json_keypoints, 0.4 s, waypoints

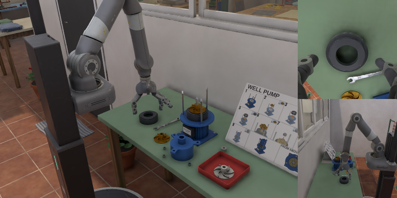R 396 55 72, 0 0 -100, 93 -36 0, 124, tips 0 -75 176, 30 125 157, 0 72 178, -30 124 157. Camera -330 -1245 891, 44 78 -45, 85 -53 -8
{"arm": {"points": [396.5, 55.6, 192.1, 329.1, 81.2, 72.1, 463.8, 29.7, 72.1], "thumb": [0.0, -75.1, 175.6], "index": [30.3, 124.6, 157.1], "middle": [0.0, 72.4, 178.5], "ring": [-30.3, 124.3, 156.8]}}

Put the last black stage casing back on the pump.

{"arm": {"points": [398.4, 54.7, 152.7, 330.8, 80.5, 32.7, 466.0, 28.7, 32.7], "thumb": [0.0, -75.0, 175.7], "index": [30.3, 124.1, 157.8], "middle": [0.0, 73.3, 178.3], "ring": [-30.3, 124.1, 157.0]}}
